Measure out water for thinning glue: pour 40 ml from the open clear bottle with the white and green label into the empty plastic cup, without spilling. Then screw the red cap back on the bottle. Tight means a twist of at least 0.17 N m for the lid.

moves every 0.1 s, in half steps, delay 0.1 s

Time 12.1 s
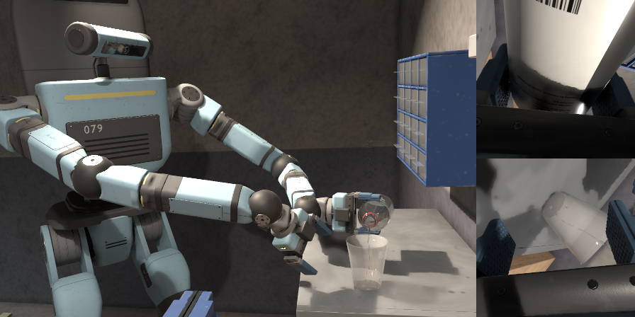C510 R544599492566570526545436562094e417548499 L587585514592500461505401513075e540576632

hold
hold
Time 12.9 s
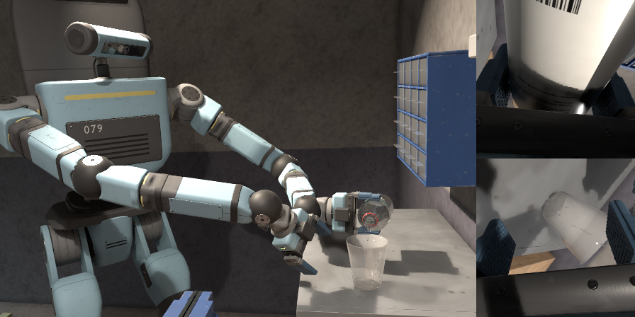C510 R544599492566570526545436562094e417548499 L587585514592500461505401512075e540576632

hold
hold
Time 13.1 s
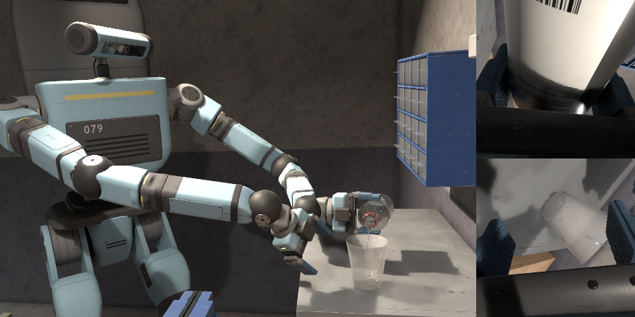C510 R544599492566570526545436562094e417548499 L587585514592500461505401512075e540576632

hold
hold
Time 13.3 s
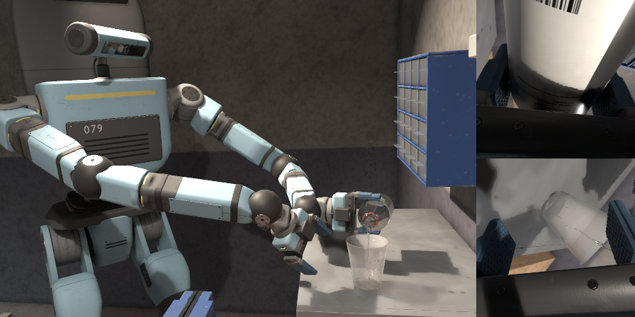C510 R544599492566570526545436562094e417548499 L587585514592500461505401512075e540576632

hold
hold
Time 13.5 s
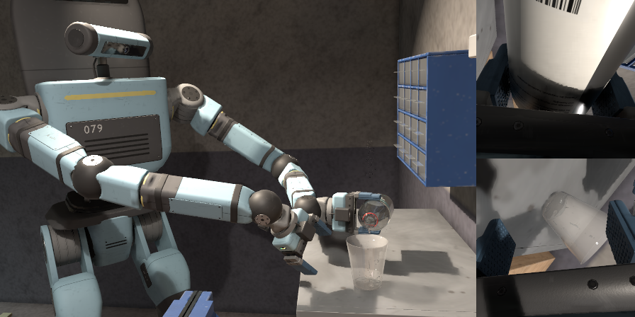C510 R544599492566570526545436562094e417548499 L587585514592500461505401512075e540576632

hold
hold
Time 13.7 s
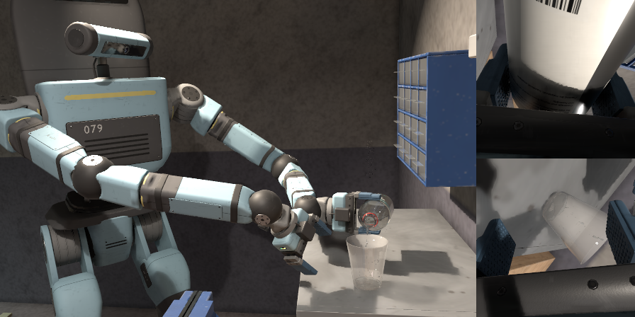C510 R544599492566570526545436562094e417548499 L587585514592500461505401512075e540576632

L499496502
hold
